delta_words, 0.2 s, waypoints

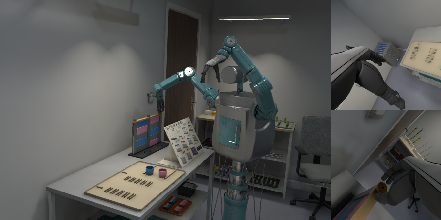R -27 466 2412, 0 100 0, 34 0 94, 36, tips 15 21 124, 22 72 126, 4 73 125. L 248 125 1571, 0 100 0, 84 0 54, 96, tips 15 12 123, 21 -106 124, 4 -106 125. Base. Camera 750, 1 18 98, 100 -4 0

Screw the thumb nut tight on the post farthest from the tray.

R right 1 near 1 ccw 28 open 1t500500500i500500500m500500500 L right 0 B500500500
